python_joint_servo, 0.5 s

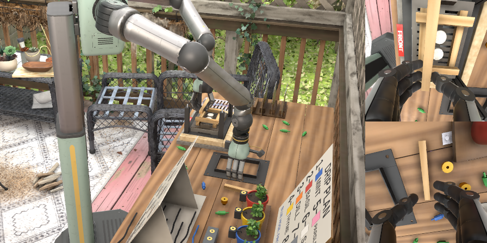R joints 78 52 -124 74 -46 3 -118, 504 -448 83, 0 0 -100, -59 -81 0, 27, tips 0 -24 145, 23 22 147, 0 22 146, -23 22 147. L joints 83 7 -117 84 -61 -5 -41, 480 6 146, 0 0 -100, 87 -49 0, 12, tips 0 16 145, 23 -14 146, 0 -14 147, -23 -14 147. Torso joints 938. Base. Camera -48 -1870 1113, 20 86 -47, 98 -22 2
right.servo_j([1.364, 0.908, -2.162, 1.299, -0.806, 0.059, -2.059])
right.gripper.move(0.027)
right.move_thumb(0.000, -0.024, 0.145)
right.move_index(0.023, 0.022, 0.147)
right.move_middle(0.000, 0.022, 0.146)
right.move_ring(-0.023, 0.022, 0.147)
left.servo_j([1.441, 0.114, -2.043, 1.472, -1.072, -0.081, -0.709])
left.gripper.move(0.012)
left.move_thumb(0.000, 0.016, 0.145)
left.move_index(0.023, -0.014, 0.146)
left.move_middle(0.000, -0.014, 0.147)
left.move_ring(-0.023, -0.014, 0.147)
torso.move(0.938)
base.move(0.000, 0.000, 0.000)

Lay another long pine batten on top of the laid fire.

right.servo_j([1.333, 0.895, -2.160, 1.284, -0.781, 0.053, -2.056])
right.gripper.move(0.028)
right.move_thumb(0.000, -0.023, 0.145)
right.move_middle(0.000, 0.022, 0.147)
left.servo_j([1.427, 0.112, -2.052, 1.451, -1.060, -0.083, -0.725])
left.gripper.move(0.000)
left.move_thumb(0.000, 0.008, 0.142)
left.move_index(0.023, -0.010, 0.145)
left.move_middle(0.000, -0.008, 0.145)
left.move_ring(-0.023, -0.010, 0.145)
